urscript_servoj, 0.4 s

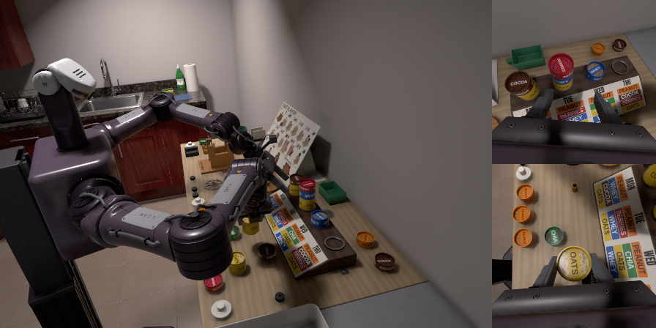R joints 109 64 -108 116 -56 17 -106, 474 -159 123, 14 48 -86, 95 -30 -1, 55. L joints 105 11 -104 80 -46 -8 -56, 645 -108 175, 55 -40 -73, -59 -81 -1, 71. Torso joints 699. Base. Camera 112 -890 735, 40 80 -45, 88 -48 -7
servoj([1.8974, 1.1190, -1.8871, 2.0199, -0.9831, 0.2964, -1.8493]) # right
rq_move(127) # right
servoj([1.8334, 0.1904, -1.8148, 1.3935, -0.8012, -0.1474, -0.9691]) # left
rq_move(91) # left
set_torso([0.699])
set_base([0.000, 0.000, 0.0000])

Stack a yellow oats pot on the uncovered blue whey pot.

servoj([1.9282, 0.9617, -1.9045, 1.6869, -0.9957, 0.3780, -1.8463]) # right
rq_move(138) # right
servoj([1.8128, 0.4017, -1.8706, 1.8068, -0.6698, -0.3130, -0.9859]) # left
set_base([0.000, 0.000, -0.0002])
